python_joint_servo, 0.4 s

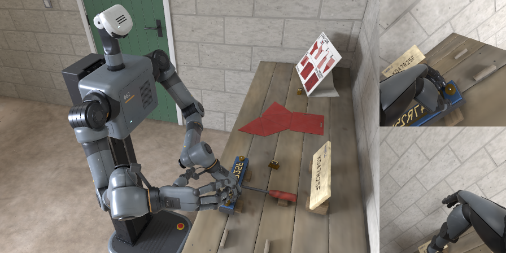R joints 16 18 35 122 75 -76 46, 560 -308 465, 29 94 -16, 95 -27 14, 96, tips 17 -13 122, 29 106 123, 6 107 125, -18 107 121. L joints 29 13 -62 95 -4 -84 77, 516 -54 91, 0 -3 -100, -99 -11 0, 34, tips 17 -22 124, 26 -71 125, 6 -75 125, -13 -40 66. Torso joints 746. Base. Camera 803 -808 1056, -39 70 -60, 90 44 -8
right.servo_j([0.282, 0.313, 0.612, 2.121, 1.306, -1.335, 0.808])
right.gripper.move(0.096)
right.move_thumb(0.017, -0.013, 0.122)
right.move_index(0.029, 0.106, 0.123)
right.move_middle(0.006, 0.107, 0.125)
right.move_ring(-0.018, 0.107, 0.121)
left.servo_j([0.507, 0.233, -1.076, 1.658, -0.069, -1.471, 1.344])
left.gripper.move(0.034)
left.move_thumb(0.017, -0.022, 0.124)
left.move_index(0.026, -0.071, 0.125)
left.move_middle(0.006, -0.075, 0.125)
left.move_ring(-0.013, -0.040, 0.066)
torso.move(0.746)
base.move(0.000, 0.000, 0.000)

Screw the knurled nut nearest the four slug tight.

right.servo_j([0.284, 0.312, 0.605, 2.127, 1.299, -1.333, 0.814])
left.servo_j([0.598, 0.144, -1.082, 1.504, -0.031, -1.438, 1.360])
left.gripper.move(0.032)
left.move_thumb(0.017, -0.022, 0.123)
left.move_index(0.026, -0.071, 0.124)
left.move_middle(0.006, -0.071, 0.125)
base.move(0.000, 0.000, 0.002)
